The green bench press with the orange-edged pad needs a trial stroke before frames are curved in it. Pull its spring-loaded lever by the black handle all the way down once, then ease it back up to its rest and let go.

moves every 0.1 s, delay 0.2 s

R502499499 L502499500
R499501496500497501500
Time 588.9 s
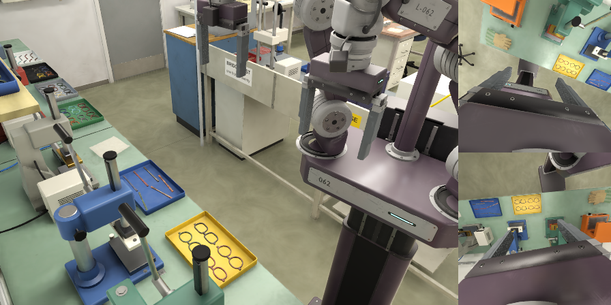C535 R497581451500600500574500432110e551546458 L548591384500600500427500568110e604552392

R496505490500493502500
R492508483499488504500 L501500499
R488511478499484505500
R487512475499482506500
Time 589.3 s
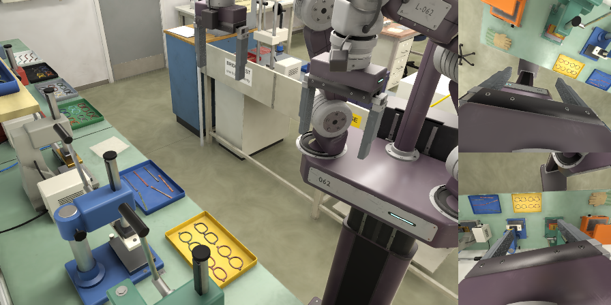C535 R494584446496600499582503442110e551546457 L548591384500600500427500568110e604552392

R487513474499482506500
R487513475499483506500
R486513475499483506500
R486513475499484506500
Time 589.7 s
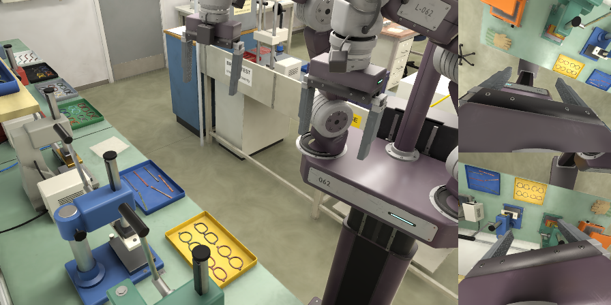C535 R488589437490599497592509463110e551546455 L548591384500600500427500568110e604552392

R486513476499484506500
R486513476499484506500
R487514475499485506500
R487514476499485507500
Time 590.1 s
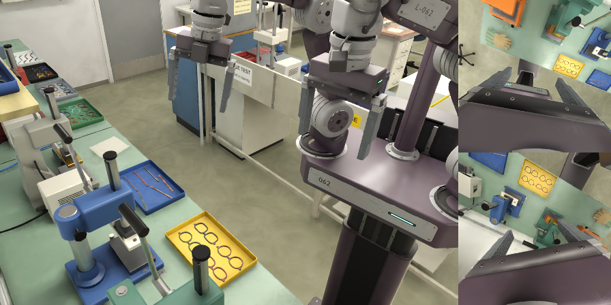C535 R480596426482598493598517488110e550547453 L548591384500600500427500568110e604552392

R486514476499485507460
R486514477500486507460
R487515477500487507460
R487515477500487507460
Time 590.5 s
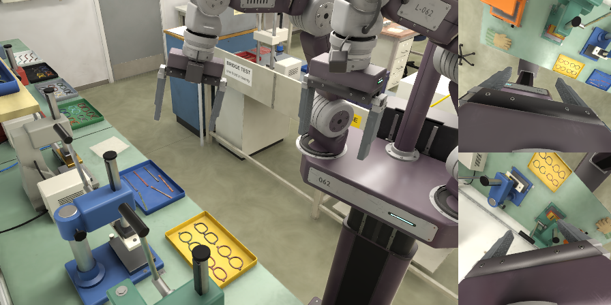C535 R473603416475596489596526509090e548547450 L548591384500600500427500568110e604552392

R486515477500486507485
R486515478500487507500
R486516479500487507500
R486517480500488507500
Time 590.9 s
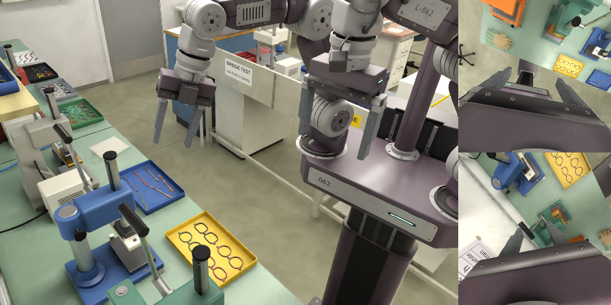C535 R468609407469594485590534526060e545549447 L548591383500600500427500568110e604552392

R486517480500488507500
R487518480500488507500
R487519482500489508500
R487519484500490508500
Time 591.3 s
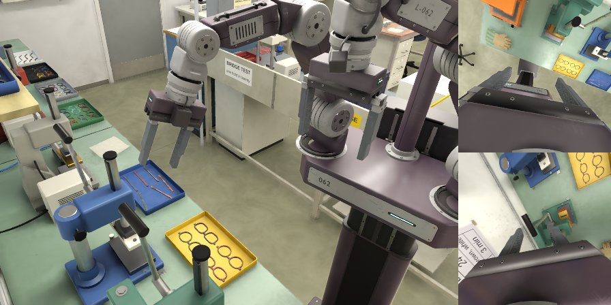C535 R460618397463590479579543544060e541551444 L548591383500600500427500568110e604552392

R488519487501491507500
R491516491501493506500
R494511495500495504500
R498506498500497502500
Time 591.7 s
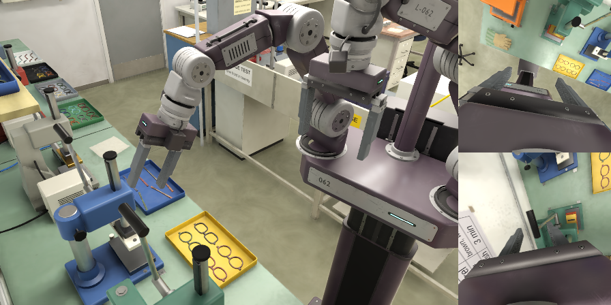C535 R455626392458588476570548553060e537554441 L548591383500600500427500568110e604552392

hold
R502499500
hold
hold
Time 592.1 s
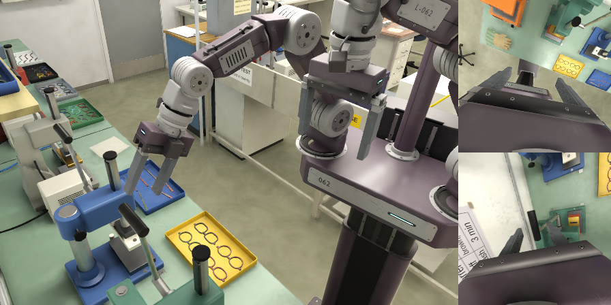C535 R454627392458587475568549555060e537554441 L548591384500600500427500568110e604552392

hold
R502498500
R503497500
hold
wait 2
